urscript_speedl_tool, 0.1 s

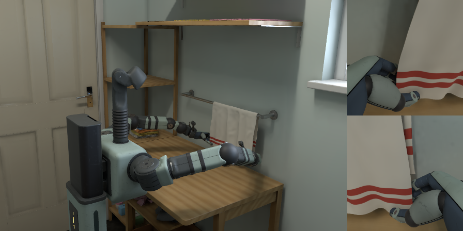R 388 648 1614, -32 52 79, 93 0 37, 16, tips 13 25 105, 18 53 106, 3 54 105, -11 54 102. L 232 638 1839, 62 50 -60, -69 -1 -73, 14, tips 13 -27 104, 18 -53 105, 3 -56 105, -10 -55 102. Base. Camera 726, 0 25 97, 100 -1 0

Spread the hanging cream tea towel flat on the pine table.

speedl(in_tool([0.000, 0.000, 0.000, 0.00, 0.00, 0.00]), a=5) # right
rq_move(217) # right
set_thumb([-0.001, 0.018, -0.006]) # right
set_index([0.000, 0.000, 0.000]) # right
set_middle([0.000, 0.000, 0.000]) # right
set_ring([0.000, 0.000, 0.000]) # right
speedl(in_tool([0.000, 0.000, 0.000, 0.00, 0.00, 0.00]), a=5) # left
rq_move(213) # left
set_thumb([0.001, -0.013, -0.002]) # left
set_index([0.000, 0.015, -0.011]) # left
set_middle([0.000, 0.032, -0.002]) # left
set_ring([0.000, 0.010, 0.000]) # left
set_base([0.000, 0.000, 0.00])
